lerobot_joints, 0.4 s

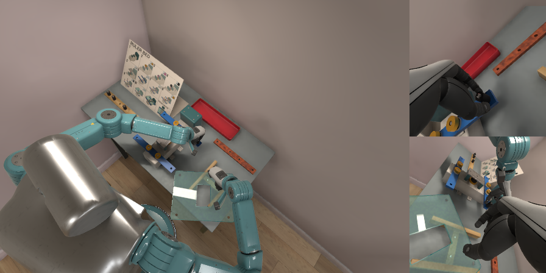R joints 18 65 -9 127 84 -72 -19, 384 -268 172, 0 0 -100, 54 84 0, 25, tips 15 19 124, 15 75 126, 6 43 74. L joints 76 -3 -86 71 35 -72 67, 546 -96 96, 0 0 -100, -98 21 0, 10, tips 15 -29 124, 16 -63 125, 7 -45 62. Torso joints 319. Base. Camera 109 -297 1120, 42 16 -90, 48 -87 7
{"right_j1.pos": 17.9, "right_j2.pos": 65.4, "right_j3.pos": -9.3, "right_j4.pos": 127.2, "right_j5.pos": 83.7, "right_j6.pos": -71.5, "right_j7.pos": -18.8, "right_grip.pos": 26, "right_thumb_x.pos": 14.6, "right_thumb_y.pos": 18.7, "right_thumb_z.pos": 124.0, "right_index_x.pos": 15.1, "right_index_y.pos": 74.7, "right_index_z.pos": 125.6, "right_middle_x.pos": 6.2, "right_middle_y.pos": 43.2, "right_middle_z.pos": 73.6, "left_j1.pos": 75.6, "left_j2.pos": -2.6, "left_j3.pos": -85.6, "left_j4.pos": 71.1, "left_j5.pos": 34.8, "left_j6.pos": -71.6, "left_j7.pos": 67.1, "left_grip.pos": 11, "left_thumb_x.pos": 15.4, "left_thumb_y.pos": -28.8, "left_thumb_z.pos": 124.0, "left_index_x.pos": 15.9, "left_index_y.pos": -63.0, "left_index_z.pos": 125.3, "left_middle_x.pos": 6.5, "left_middle_y.pos": -45.4, "left_middle_z.pos": 62.3, "t1.pos": 318.9, "forward.pos": 0.0, "left.pos": 0.0, "turn_left.pos": 0.0}

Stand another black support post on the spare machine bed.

{"right_j1.pos": 17.9, "right_j2.pos": 65.4, "right_j3.pos": -9.3, "right_j4.pos": 127.2, "right_j5.pos": 83.7, "right_j6.pos": -71.5, "right_j7.pos": -18.8, "right_grip.pos": 27, "right_thumb_x.pos": 14.4, "right_thumb_y.pos": 18.5, "right_thumb_z.pos": 123.9, "right_index_x.pos": 14.8, "right_index_y.pos": 74.8, "right_index_z.pos": 125.7, "right_middle_x.pos": 6.2, "right_middle_y.pos": 43.5, "right_middle_z.pos": 73.1, "left_j1.pos": 75.6, "left_j2.pos": -2.5, "left_j3.pos": -85.5, "left_j4.pos": 71.2, "left_j5.pos": 34.8, "left_j6.pos": -71.6, "left_j7.pos": 67.1, "left_grip.pos": 18, "left_thumb_x.pos": 15.4, "left_thumb_y.pos": -24.6, "left_thumb_z.pos": 124.0, "left_index_x.pos": 15.4, "left_index_y.pos": -69.7, "left_index_z.pos": 125.3, "left_middle_x.pos": 6.5, "left_middle_y.pos": -44.7, "left_middle_z.pos": 71.1, "t1.pos": 319.0, "forward.pos": 0.0, "left.pos": 0.0, "turn_left.pos": 0.0}
